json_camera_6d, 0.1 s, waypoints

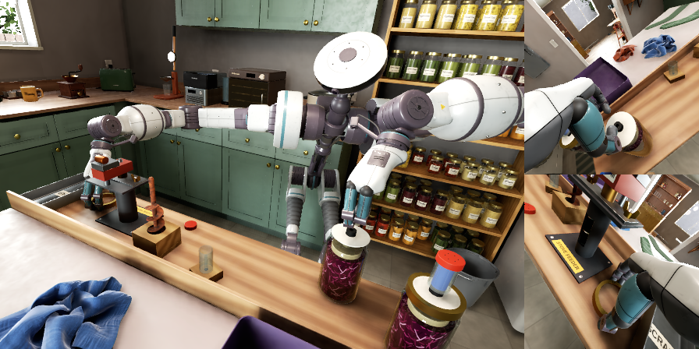R -551 83 965, -6 91 41, 1 41 -91, 85, tips 21 5 154, 30 110 156, 6 111 154. L 202 101 595, -8 91 40, 57 -29 77, 17, tips 24 -32 133, 25 -85 135, 9 -55 92. Camera 532, 7 -91 -41
{"right": {"position": [-0.551, 0.083, 0.965], "rotation": [0.998, 0.052, 0.032, 0.008, 0.408, -0.913], "gripper": 0.085, "thumb": [0.021, 0.005, 0.154], "index": [0.030, 0.110, 0.156], "middle": [0.006, 0.111, 0.154]}, "left": {"position": [0.202, 0.101, 0.595], "rotation": [-0.821, -0.287, 0.494, 0.566, -0.292, 0.771], "gripper": 0.017, "thumb": [0.024, -0.032, 0.133], "index": [0.025, -0.085, 0.135], "middle": [0.009, -0.055, 0.092]}}

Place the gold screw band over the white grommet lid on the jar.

{"right": {"position": [-0.552, 0.083, 0.965], "rotation": [0.998, 0.054, 0.027, 0.003, 0.410, -0.912], "gripper": 0.068, "thumb": [0.022, 0.022, 0.154], "index": [0.030, 0.099, 0.155], "middle": [0.006, 0.105, 0.154]}, "left": {"position": [0.202, 0.101, 0.595], "rotation": [-0.821, -0.286, 0.494, 0.566, -0.292, 0.771], "gripper": 0.018, "thumb": [0.024, -0.032, 0.134], "index": [0.025, -0.085, 0.135], "middle": [0.009, -0.055, 0.093]}}
